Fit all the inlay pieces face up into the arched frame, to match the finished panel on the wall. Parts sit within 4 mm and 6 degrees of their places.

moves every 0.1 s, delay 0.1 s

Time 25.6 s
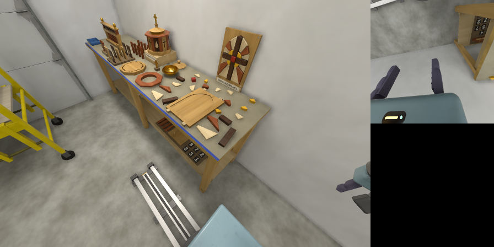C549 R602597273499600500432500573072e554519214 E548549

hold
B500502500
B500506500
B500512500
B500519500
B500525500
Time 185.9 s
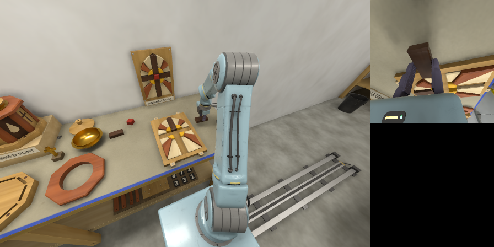C545 R521641395500600500535500406034e528537332 E478545

R455500474499498500500
R457502475500498500500
R468503482
R480503488500499500500
R490503494
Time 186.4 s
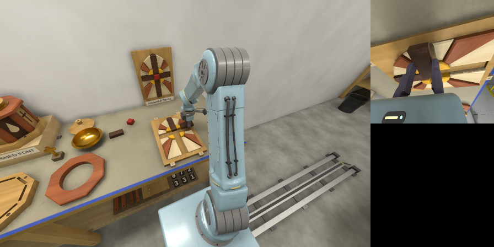C545 R502642384500600500538500407034e520535328 E478545

hold
hold
hold
hold
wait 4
R499502500500499501500
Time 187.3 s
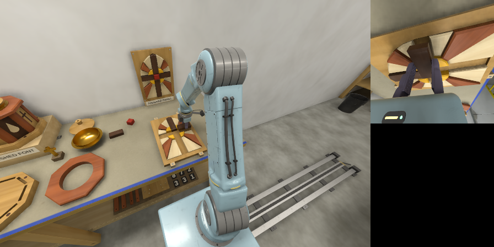C545 R499642382500600499538499408034e519535327 E478545

R499504499
R499505499
R499506499
R500507500
R500507500
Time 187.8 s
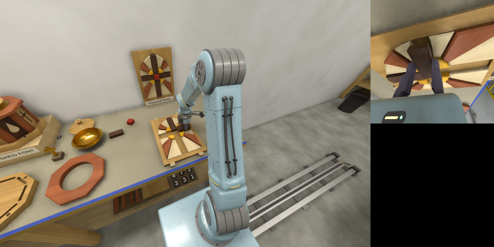C545 R499645382499600499539500408034e519536329 E478545

R500506500
R500506500
R500506500
R500506500
R501505500
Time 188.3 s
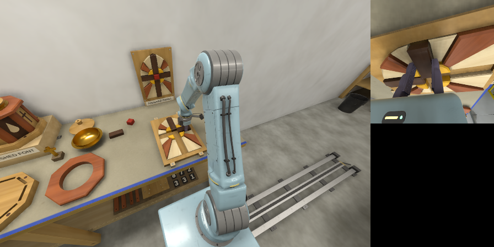C545 R499649382499600499539500408034e518537331 E478545

R501503500
R501501501
R501501501500500500510
R501501500500500500507
R501500500
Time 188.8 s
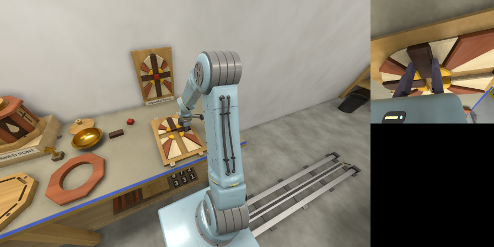C545 R499650382499600499539500408041e518538332 E478545

hold
hold
hold
R500497499
R502494499500501500500
R510490500500507500500
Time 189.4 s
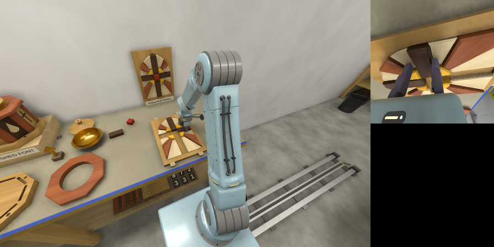C545 R499649382499600499539500408041e518537331 E478545

R521489502500514500507
R535491504500524500500
R547495506499533500500
R555499506499538500500
R560500507500541499500
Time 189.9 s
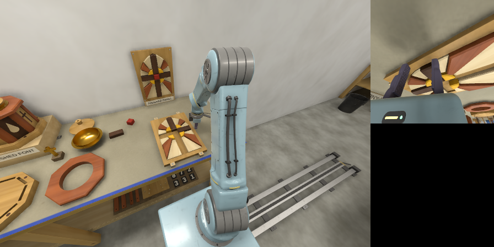C545 R517645384499600499498499400048e523535328 E478545

R561500507500542499500
R560501507500541499500e512505508
R557501507500539499500e511507510
R552502506500536500500e512508511
R538504505500526500500e510507511
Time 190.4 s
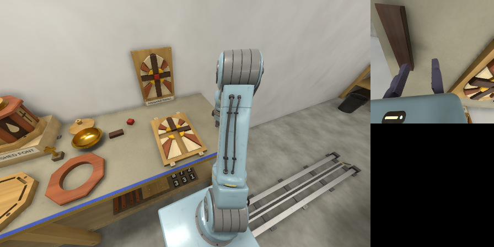C545 R552645388499600499424499435048e532538333 E478545

R525505503500517499500
R513504501500509499500
R505503501
hold
R499500500500500500500
